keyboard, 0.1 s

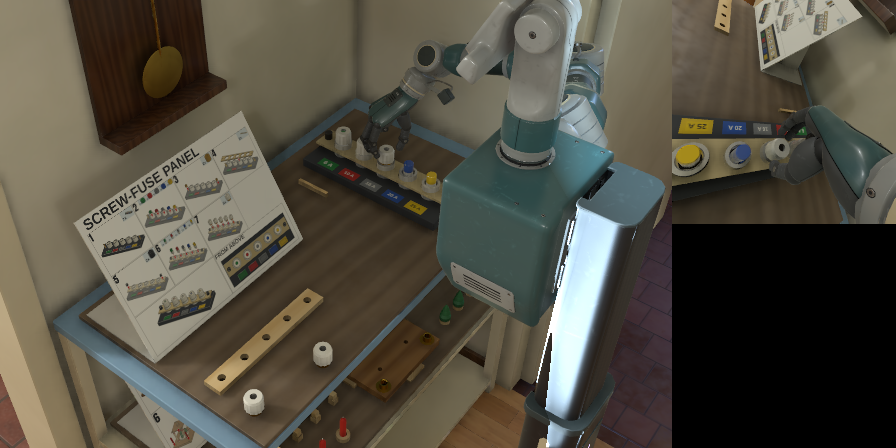R 112 1203 1574, 0 100 0, -94 -1 -34, 42, tips 15 19 124, 24 75 125, 7 75 125, -10 40 66, -21 39 60. Base. Camera 1309, 0 67 74, 100 0 0

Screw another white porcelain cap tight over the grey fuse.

> a1 f1 q11 x11 thumb 0 5 0 index 0 -5 0 middle 0 -5 0
